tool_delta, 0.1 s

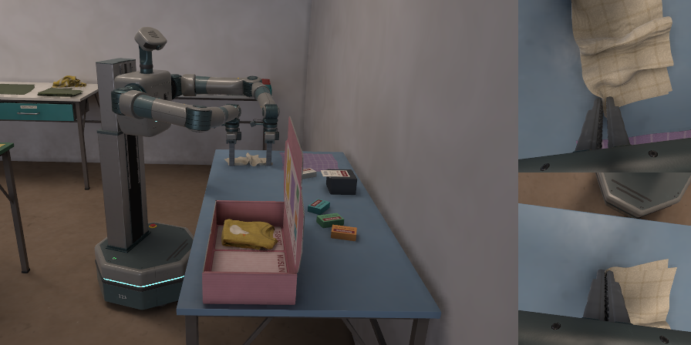R -114 738 2136, 0 100 0, 1 0 100, 2. L 67 738 2156, 0 100 0, 1 0 100, 8. Base. Camera 752, 1 34 94, 100 -3 0

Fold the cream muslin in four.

R501501501500500500502 L500501501500500500501 B500500500
